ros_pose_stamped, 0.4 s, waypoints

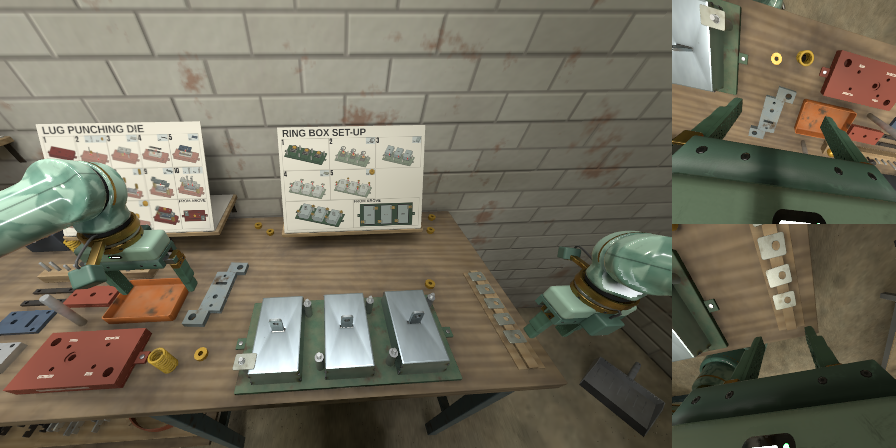R 322 -432 117, 0 1 -100, 0 -100 -1, 57. L 406 319 198, -1 1 -100, -1 100 1, 110. Base. Camera 137 -4 570, 76 -4 -65, -5 -100 0
right_pose: {position: {x: 0.3215, y: -0.4315, z: 0.1169}, orientation: {x: -1.000, y: -0.001, z: 0.000, w: 0.006}}
right_gripper: {position: 0.0567}
left_pose: {position: {x: 0.4063, y: 0.3194, z: 0.1981}, orientation: {x: 0.007, y: -1.000, z: -0.004, w: 0.005}}
left_gripper: {position: 0.1100}
base: {forward: 0.0000, left: 0.0000, turn_left: 0.000}

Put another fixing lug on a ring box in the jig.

right_pose: {position: {x: 0.3213, y: -0.4393, z: 0.0750}, orientation: {x: -1.000, y: -0.002, z: -0.001, w: 0.004}}
left_pose: {position: {x: 0.4067, y: 0.3194, z: 0.1979}, orientation: {x: 0.007, y: -1.000, z: -0.004, w: 0.006}}
